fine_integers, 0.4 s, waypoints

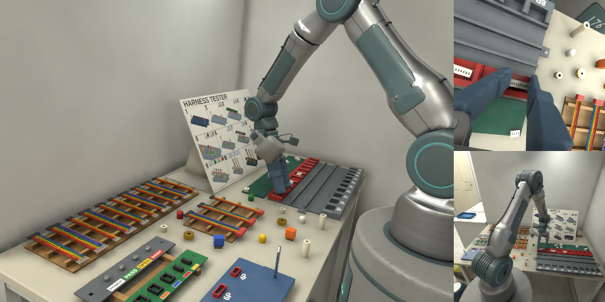R 400 -210 39, -40 13 -91, 7 99 11, 32. Base. Camera 165 756 466, 38 -87 -31, -90 -42 8
40043,-21002,3867,-577,-27162,-1749,3240,0,0,0

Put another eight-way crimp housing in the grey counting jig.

40016,-20991,3740,-568,-27161,-1749,4740,11,18,0
